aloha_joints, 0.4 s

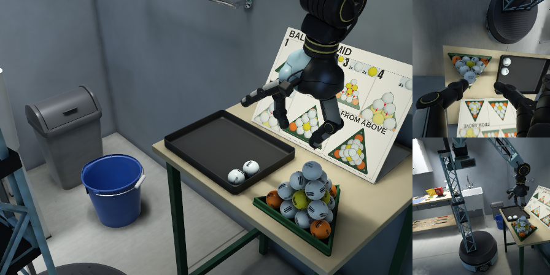R joints 92 73 39 98 -62 39 -99, 361 -542 239, 2 13 -99, 17 98 13, 55, tips 0 -40 176, 30 124 157, 0 38 178, -30 124 157. Torso joints 917. Camera -353 -852 736, 66 51 -56, 59 -80 -3
[1.606, 1.281, 0.673, 1.719, -1.077, 0.681, -1.725, 0.36, 0.000, -0.040, 0.176, 0.030, 0.124, 0.157, 0.000, 0.038, 0.178, -0.030, 0.124, 0.157, 0.917]

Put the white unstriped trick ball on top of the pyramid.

[1.629, 1.224, 0.670, 1.813, -1.082, 0.657, -1.694, 0.50, 0.000, -0.050, 0.176, 0.030, 0.124, 0.157, 0.000, 0.048, 0.178, -0.030, 0.124, 0.157, 0.916]
